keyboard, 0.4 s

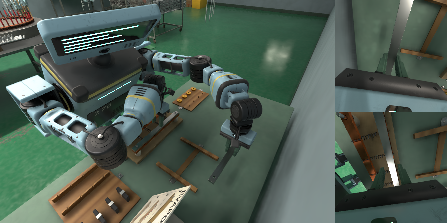R -59 573 600, 0 100 0, 78 0 -62, 36. L 238 570 430, 0 100 0, -77 0 64, 22. Base. Camera 674, -1 65 76, 100 2 0

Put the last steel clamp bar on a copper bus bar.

L> r8 x12
